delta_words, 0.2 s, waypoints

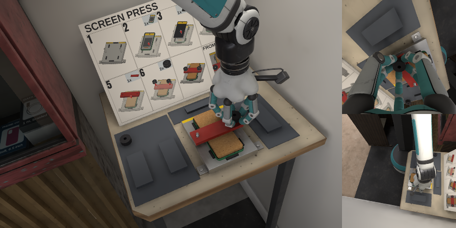R 76 511 468, 0 100 0, -89 0 -45, 28, tips 0 -21 147, 21 -7 147, 13 18 147, -14 18 147, -20 -7 147. Camera 575, -12 71 69, 99 17 0

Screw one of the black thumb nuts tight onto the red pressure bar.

R near 1 cw 3 close 17t500509494i485505491m491487491r510487491l515505491
